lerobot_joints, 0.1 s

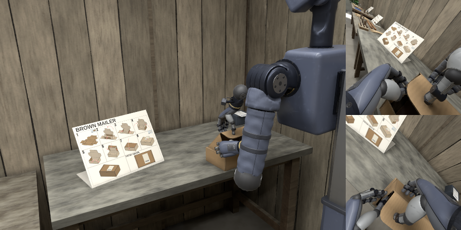R joints 50 12 -66 99 28 -93 60, 494 30 987, -19 -3 -98, 97 15 -19, 60, tips 15 9 124, 21 84 125, 4 84 126, -13 85 122, -27 87 109. L joints -1 14 -50 103 -62 -70 156, 482 76 928, 85 -34 -41, -38 -93 0, 0, tips 16 -38 124, 22 -53 125, 4 -52 124, -12 -53 121, -27 -50 109. Torso joints 830. Base. Camera -601 947 1522, 84 -46 -30, -50 -87 -4
{"right_j1.pos": 49.6, "right_j2.pos": 12.3, "right_j3.pos": -66.2, "right_j4.pos": 98.7, "right_j5.pos": 28.3, "right_j6.pos": -93.3, "right_j7.pos": 59.8, "right_grip.pos": 63, "right_thumb_x.pos": 15.5, "right_thumb_y.pos": 8.6, "right_thumb_z.pos": 124.4, "right_index_x.pos": 21.5, "right_index_y.pos": 84.4, "right_index_z.pos": 125.3, "right_middle_x.pos": 4.0, "right_middle_y.pos": 83.7, "right_middle_z.pos": 125.6, "right_ring_x.pos": -12.6, "right_ring_y.pos": 84.7, "right_ring_z.pos": 121.7, "right_little_x.pos": -27.5, "right_little_y.pos": 86.8, "right_little_z.pos": 108.8, "left_j1.pos": -1.3, "left_j2.pos": 13.7, "left_j3.pos": -50.0, "left_j4.pos": 102.7, "left_j5.pos": -61.7, "left_j6.pos": -70.1, "left_j7.pos": 156.4, "left_grip.pos": 0, "left_thumb_x.pos": 15.7, "left_thumb_y.pos": -38.2, "left_thumb_z.pos": 124.2, "left_index_x.pos": 21.7, "left_index_y.pos": -53.5, "left_index_z.pos": 125.1, "left_middle_x.pos": 4.0, "left_middle_y.pos": -51.9, "left_middle_z.pos": 124.2, "left_ring_x.pos": -11.9, "left_ring_y.pos": -52.5, "left_ring_z.pos": 120.7, "left_little_x.pos": -27.1, "left_little_y.pos": -50.4, "left_little_z.pos": 109.1, "t1.pos": 830.1, "forward.pos": 0.0, "left.pos": 0.0, "turn_left.pos": 0.0}

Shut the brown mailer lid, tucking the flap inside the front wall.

{"right_j1.pos": 48.9, "right_j2.pos": 12.6, "right_j3.pos": -67.0, "right_j4.pos": 99.1, "right_j5.pos": 26.4, "right_j6.pos": -92.3, "right_j7.pos": 60.4, "right_grip.pos": 63, "right_thumb_x.pos": 15.4, "right_thumb_y.pos": 8.8, "right_thumb_z.pos": 124.4, "right_index_x.pos": 21.5, "right_index_y.pos": 84.6, "right_index_z.pos": 125.3, "right_middle_x.pos": 4.1, "right_middle_y.pos": 83.6, "right_middle_z.pos": 125.6, "right_ring_x.pos": -12.6, "right_ring_y.pos": 84.9, "right_ring_z.pos": 121.7, "right_little_x.pos": -27.5, "right_little_y.pos": 86.2, "right_little_z.pos": 108.8, "left_j1.pos": -1.3, "left_j2.pos": 13.8, "left_j3.pos": -49.8, "left_j4.pos": 103.6, "left_j5.pos": -60.6, "left_j6.pos": -70.2, "left_j7.pos": 154.9, "left_grip.pos": 5, "left_thumb_x.pos": 15.7, "left_thumb_y.pos": -34.7, "left_thumb_z.pos": 124.7, "left_index_x.pos": 21.7, "left_index_y.pos": -56.1, "left_index_z.pos": 125.6, "left_middle_x.pos": 4.0, "left_middle_y.pos": -55.0, "left_middle_z.pos": 124.8, "left_ring_x.pos": -11.9, "left_ring_y.pos": -56.6, "left_ring_z.pos": 121.2, "left_little_x.pos": -27.1, "left_little_y.pos": -53.4, "left_little_z.pos": 109.1, "t1.pos": 830.0, "forward.pos": 0.0, "left.pos": 0.0, "turn_left.pos": 0.0}
